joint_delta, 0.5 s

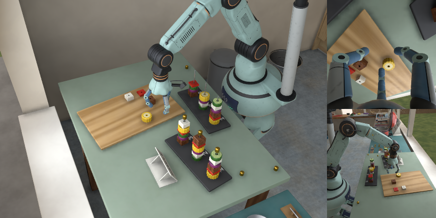R joints -11 19 96 -2 57 -18, 467 89 78, -3 -1 -100, 87 50 -3, 66, tips 0 -41 146, 36 21 147, -35 21 146. Torso joints 191. Base. Camera 927 1045 1054, -32 -65 -69, -90 43 2

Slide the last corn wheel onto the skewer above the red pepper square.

R522592370507530473501t500499500i500500500m500500500 B500500500
